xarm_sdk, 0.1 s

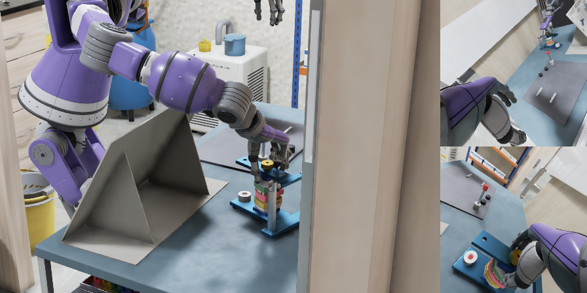R 525 -433 113, 7 -2 -100, 63 77 3, 47, tips 15 16 124, 24 78 126, 7 78 126, -10 43 56. L 448 264 293, 0 0 -100, -70 71 0, 58, tips 14 -10 124, 23 -83 126, 6 -83 125, -10 -40 66. Base. Camera 647 -1857 798, -15 90 -40, 99 16 0
right.set_servo_cartesian([525.3, -432.8, 112.6, 178.4, 3.6, 140.5])
right.set_gripper_position(414)
right.move_thumb(14.6, 16.2, 124.4)
right.move_index(24.2, 77.6, 125.6)
right.move_middle(6.5, 78.5, 125.8)
right.move_ring(-10.1, 42.8, 56.3)
left.set_servo_cartesian([448.0, 264.4, 292.6, 180.0, 0.1, -135.2])
left.set_gripper_position(513)
left.move_thumb(14.4, -10.4, 124.4)
left.move_index(23.3, -83.2, 125.6)
left.move_middle(6.4, -83.4, 125.0)
left.move_ring(-10.1, -39.9, 66.0)
base.move(0.0, 0.0, 0.0)

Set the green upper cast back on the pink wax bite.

right.set_servo_cartesian([525.6, -432.6, 112.8, 178.3, 3.6, 140.5])
right.set_gripper_position(468)
right.move_thumb(14.7, 12.1, 124.4)
right.move_index(24.2, 79.5, 125.6)
right.move_middle(6.5, 79.5, 125.8)
right.move_ring(-10.1, 42.1, 60.8)
left.set_servo_cartesian([448.2, 264.7, 292.7, 180.0, 0.1, -135.2])
left.set_gripper_position(518)
left.move_index(23.3, -84.0, 125.6)
left.move_ring(-10.1, -40.1, 65.7)
base.move(0.0, 0.1, 0.0)
